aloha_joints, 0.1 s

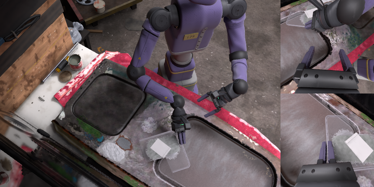R joints 45 38 -67 92 3 -53 -121, 487 -148 93, 81 -3 -59, 9 -98 17, 4. L joints 33 12 -25 97 64 -84 132, 379 -30 167, 9 -77 -63, -100 -9 -3, 68. Torso joints 408. Camera 806 -422 1337, -42 10 -90, 22 98 1
[0.581, 0.204, -0.433, 1.689, 1.118, -1.461, 2.301, 1.00, 0.793, 0.665, -1.161, 1.601, 0.047, -0.933, -2.111, 0.05, 0.408]

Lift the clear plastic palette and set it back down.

[0.580, 0.205, -0.433, 1.690, 1.119, -1.461, 2.300, 1.00, 0.828, 0.539, -1.134, 1.424, 0.001, -1.016, -2.052, 0.01, 0.408]
